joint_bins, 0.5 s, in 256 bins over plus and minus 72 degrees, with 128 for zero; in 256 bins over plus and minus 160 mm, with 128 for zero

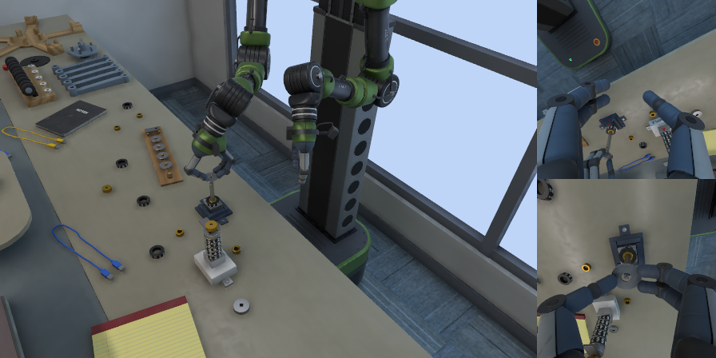R joints -47 20 86 -33 -80 -131, 500 138 126, 3 -2 -100, -100 8 -3, 23, tips 0 -20 129, 12 21 130, -12 21 130. L joints 6 -24 142 -29 -90 -137, 323 301 172, 0 -1 -100, 56 83 0, 45, tips 0 32 145, 12 -31 147, -12 -30 146. Torso joints 636. Base. Camera 908 947 848, -46 -62 -63, -81 59 1

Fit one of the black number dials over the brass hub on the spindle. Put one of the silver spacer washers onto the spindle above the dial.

128 127 122 127 135 133 41 128 128 128 128 128 128 128 128 128 128 128 128 128 128 128 92 128 128 128 128 128 128 128 128 128 128 128 128 128
